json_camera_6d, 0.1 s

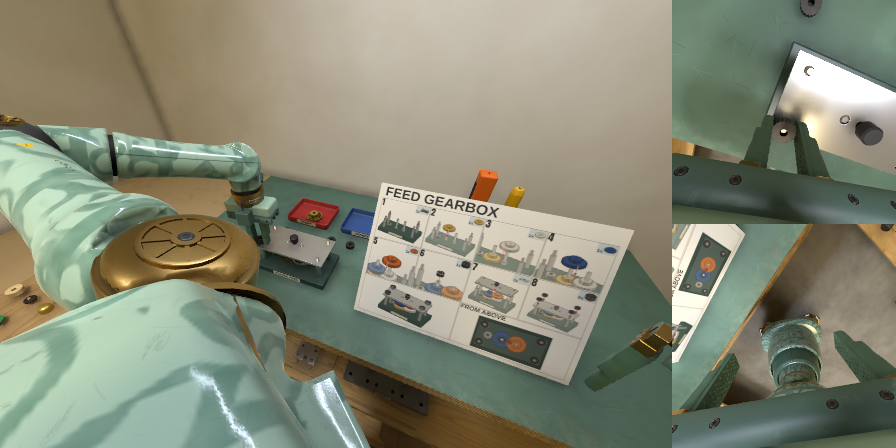R 294 188 203, 0 78 63, 47 55 -69, 110. L -196 37 634, 0 77 64, 97 15 -18, 25. Base. Head 62 39. Camera 523, 0 -78 -63
{"right": {"position": [0.294, 0.188, 0.203], "rotation": [0.883, -0.294, 0.367, 0.470, 0.553, -0.688], "gripper": 0.110}, "left": {"position": [-0.196, 0.037, 0.634], "rotation": [0.234, -0.617, 0.751, 0.972, 0.150, -0.179], "gripper": 0.025}, "base": [0.000, 0.000, 0.000], "head": [1.082, 0.677]}

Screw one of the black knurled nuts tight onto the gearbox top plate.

{"right": {"position": [0.295, 0.188, 0.203], "rotation": [0.883, -0.294, 0.366, 0.470, 0.554, -0.688], "gripper": 0.110}, "left": {"position": [-0.195, 0.040, 0.633], "rotation": [0.500, -0.544, 0.674, 0.866, 0.314, -0.389], "gripper": 0.000}, "base": [0.000, 0.000, 0.000], "head": [1.081, 0.677]}
